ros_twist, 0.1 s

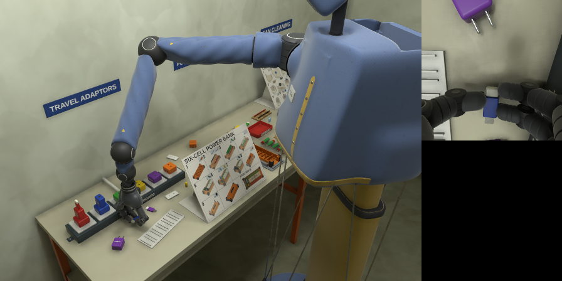R 768 -140 23, 0 -1 -100, 67 -74 0, 12, tips 0 -18 157, 15 17 159, -15 17 159. Base. Camera 647 1022 1134, -15 -83 -54, -98 19 -1

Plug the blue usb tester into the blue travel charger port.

twist: {linear: {x: 0.004, y: -0.003, z: 0.157}, angular: {x: 0.06, y: -0.02, z: -1.71}}
gripper: {position: 0.000}
thumb: {thumb_x: 0.000, thumb_y: 0.000, thumb_z: 0.000}
index: {index_x: 0.000, index_y: 0.000, index_z: 0.000}
middle: {middle_x: 0.000, middle_y: 0.000, middle_z: 0.000}
cmd_vel: {linear: {x: 0.000, y: 0.000}, angular: {z: 0.00}}
